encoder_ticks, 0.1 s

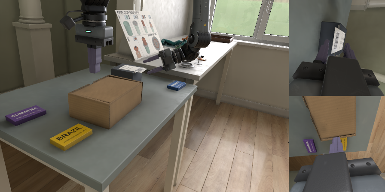R joints 29 22 -116 107 -50 -67 67, 32 -75 172, 0 0 -100, 99 10 0, 0. L joints 28 30 -130 41 -40 59 39, 5 311 92, -74 -55 -39, -43 -7 90, 43. Torso joints 687. Base. Camera 453 -542 357, -43 81 -39, 87 50 8
2383,2301,725,3268,1482,1284,2809,0,2368,2387,566,2519,1590,2721,2489,43,687,0,0,2048

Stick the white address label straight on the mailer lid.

2383,2301,725,3268,1482,1284,2809,0,2359,2400,597,2552,1581,2678,2487,43,687,0,0,2048
